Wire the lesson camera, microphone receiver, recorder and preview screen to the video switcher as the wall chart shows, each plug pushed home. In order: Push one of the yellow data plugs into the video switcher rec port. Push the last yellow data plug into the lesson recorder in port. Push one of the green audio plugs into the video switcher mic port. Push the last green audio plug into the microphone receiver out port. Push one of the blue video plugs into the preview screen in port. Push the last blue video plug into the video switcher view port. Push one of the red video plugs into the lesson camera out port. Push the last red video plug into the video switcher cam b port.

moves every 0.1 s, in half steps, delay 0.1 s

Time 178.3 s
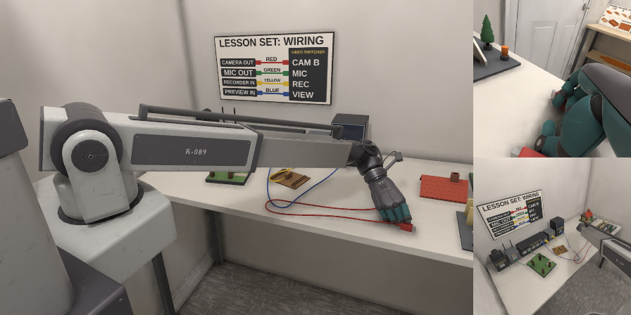C525 R605650439542587475484480403007t517529604i518566605m506536586r492531578l482532571e564606468

R488494482481500504500
R487496479484500502500
R488500478497500501500
R488502478508500498500
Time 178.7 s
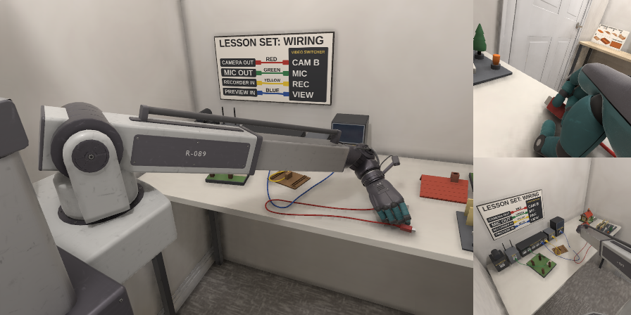C525 R603648435540584465485468406007t518529604i518566605m506536587r492531578l482532571e562609468

R492504480508500498500
R494504484t500501500
R494504484
R492502483500500500500
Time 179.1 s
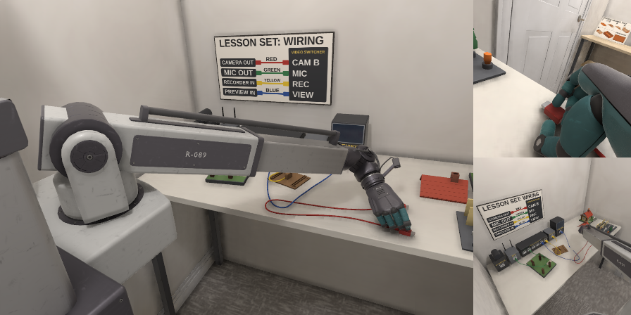C525 R601649431541586469485473405007t518529604i518566605m506536587r492531578l482532571e560607463

R495502487503500499500
R496504492508500498500t498501499
R498506496516500498500
R498506496522500496500t498499500i499502500
